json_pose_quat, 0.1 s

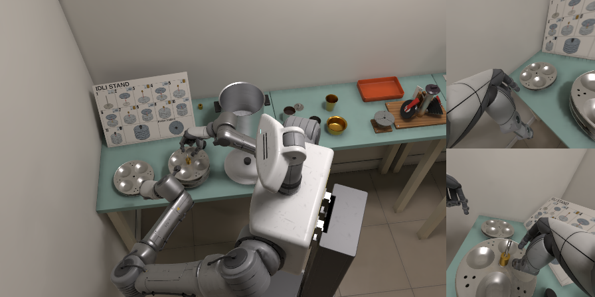R 534 -319 123, 24 33 -91, 97 -1 25, 14, tips 15 30 134, 16 73 135, 7 47 75, -11 44 67. L 574 -91 120, 1 -23 -97, -100 -9 1, 61, tips 10 2 134, 16 -104 136, 7 -47 80, -11 -43 71. Base. Camera -28 572 1564, 24 -54 -81, -94 -35 -5
{"right": {"position": [0.534, -0.319, 0.123], "rotation": [0.027, -0.681, -0.702, -0.207], "gripper": 0.014, "thumb": [0.015, 0.030, 0.134], "index": [0.016, 0.073, 0.135], "middle": [0.007, 0.047, 0.075], "ring": [-0.011, 0.044, 0.067]}, "left": {"position": [0.574, -0.091, 0.120], "rotation": [0.081, 0.733, -0.670, 0.082], "gripper": 0.061, "thumb": [0.010, 0.002, 0.134], "index": [0.016, -0.104, 0.136], "middle": [0.007, -0.047, 0.080], "ring": [-0.011, -0.043, 0.071]}, "base": [0.000, 0.000, 0.000]}

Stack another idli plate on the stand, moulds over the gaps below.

{"right": {"position": [0.575, -0.329, 0.133], "rotation": [0.032, -0.666, -0.722, -0.185], "gripper": 0.023, "thumb": [0.014, 0.022, 0.134], "index": [0.016, 0.080, 0.135], "middle": [0.007, 0.046, 0.078], "ring": [-0.011, 0.043, 0.070]}, "left": {"position": [0.628, -0.094, 0.101], "rotation": [0.063, 0.790, -0.605, 0.080]}}
